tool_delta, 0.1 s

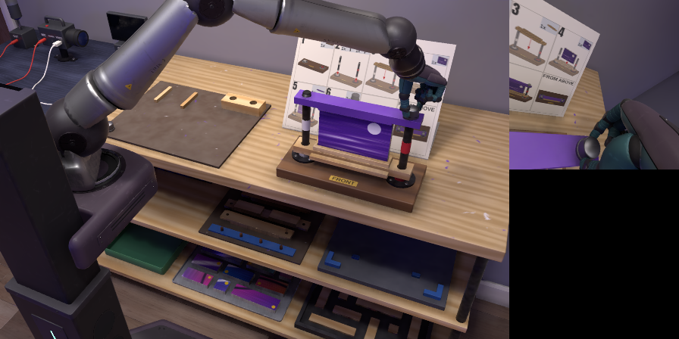R 323 612 951, 0 100 0, 81 0 59, 15, tips 14 25 125, 15 67 125, 7 45 69, -10 42 62, -22 41 55. Base. Camera 847, -3 63 78, 100 4 0

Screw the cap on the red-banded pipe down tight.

R501500499500500500505t496498500i504503500m500500499r500500500l500500500 B500500500
